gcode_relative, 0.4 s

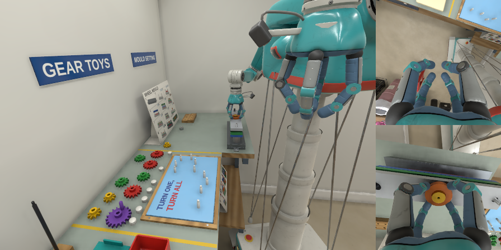R 204 -281 126, -2 0 -100, 79 61 -2, 47, tips 0 -30 123, 31 0 123, 0 31 123, -30 0 123. L 314 413 385, 1 0 -100, 72 -70 0, 21, tips 0 18 123, 18 0 123, 0 -17 123, -17 0 123. Base. Camera 510 667 477, -3 -93 -37, -100 6 -7

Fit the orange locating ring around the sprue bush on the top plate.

T1 G91 G1 X0.9 Y-0.4 Z6.7 A0.0 B0.0 C-0.2 S53.7
T1 M100 (thumb) 0.0 -16.8 4.9
T1 M100 (index) 22.0 0.0 7.0
T1 M100 (middle) -0.5 22.4 7.4
T1 M100 (ring) -21.5 0.0 7.0
T2 G91 G1 X0.0 Y0.0 Z0.0 A0.0 B0.0 C0.0 S21.6
